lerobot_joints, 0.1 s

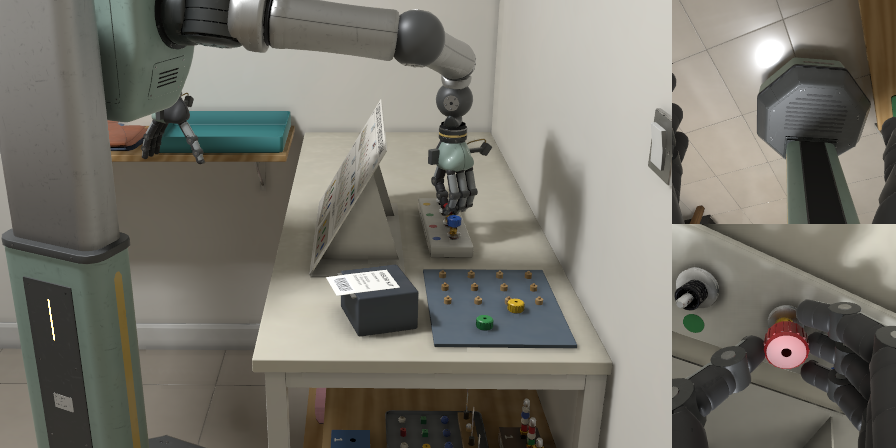R joints 73 70 -91 79 -72 -2 -136, 481 -541 79, 0 0 -100, -59 -81 0, 25, tips 0 -21 144, 23 17 146, 0 22 147, -23 18 145. L joints 95 36 -116 113 -67 -5 -105, 454 171 112, 0 0 -100, 0 -100 0, 126, tips 0 76 145, 23 -74 147, 0 -74 147, -23 -74 147. Torso joints 808. Base. Camera -1171 -1075 721, 83 41 -37, 44 -90 -1
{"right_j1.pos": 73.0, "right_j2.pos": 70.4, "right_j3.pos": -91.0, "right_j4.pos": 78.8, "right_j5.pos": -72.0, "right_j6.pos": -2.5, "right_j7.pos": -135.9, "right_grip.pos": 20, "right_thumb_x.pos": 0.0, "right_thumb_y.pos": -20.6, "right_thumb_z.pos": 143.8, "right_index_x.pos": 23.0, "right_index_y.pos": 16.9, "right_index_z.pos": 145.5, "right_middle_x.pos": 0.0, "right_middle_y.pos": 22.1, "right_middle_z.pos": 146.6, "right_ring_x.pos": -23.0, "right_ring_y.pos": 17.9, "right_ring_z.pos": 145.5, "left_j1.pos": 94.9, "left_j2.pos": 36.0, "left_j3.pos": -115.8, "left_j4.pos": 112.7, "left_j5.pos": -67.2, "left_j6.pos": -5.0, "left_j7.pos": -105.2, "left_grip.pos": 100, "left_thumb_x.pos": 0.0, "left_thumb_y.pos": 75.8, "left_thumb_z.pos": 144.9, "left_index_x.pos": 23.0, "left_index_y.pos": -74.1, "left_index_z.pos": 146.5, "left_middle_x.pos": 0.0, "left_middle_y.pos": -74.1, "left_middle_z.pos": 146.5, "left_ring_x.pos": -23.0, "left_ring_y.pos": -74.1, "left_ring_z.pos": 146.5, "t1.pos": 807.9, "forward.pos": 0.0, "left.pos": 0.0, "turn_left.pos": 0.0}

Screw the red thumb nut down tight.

{"right_j1.pos": 70.3, "right_j2.pos": 70.1, "right_j3.pos": -87.1, "right_j4.pos": 78.0, "right_j5.pos": -73.2, "right_j6.pos": -3.4, "right_j7.pos": -107.2, "right_grip.pos": 8, "right_thumb_x.pos": 0.0, "right_thumb_y.pos": -15.2, "right_thumb_z.pos": 141.6, "right_index_x.pos": 23.0, "right_index_y.pos": 15.8, "right_index_z.pos": 145.5, "right_middle_x.pos": 0.0, "right_middle_y.pos": 15.1, "right_middle_z.pos": 144.6, "right_ring_x.pos": -23.0, "right_ring_y.pos": 17.8, "right_ring_z.pos": 145.2, "left_j1.pos": 94.9, "left_j2.pos": 36.0, "left_j3.pos": -115.8, "left_j4.pos": 112.7, "left_j5.pos": -67.2, "left_j6.pos": -5.0, "left_j7.pos": -105.2, "left_grip.pos": 100, "left_thumb_x.pos": 0.0, "left_thumb_y.pos": 75.8, "left_thumb_z.pos": 144.9, "left_index_x.pos": 23.0, "left_index_y.pos": -74.1, "left_index_z.pos": 146.5, "left_middle_x.pos": 0.0, "left_middle_y.pos": -74.1, "left_middle_z.pos": 146.5, "left_ring_x.pos": -23.0, "left_ring_y.pos": -74.1, "left_ring_z.pos": 146.5, "t1.pos": 807.9, "forward.pos": -0.1, "left.pos": -0.1, "turn_left.pos": 0.0}
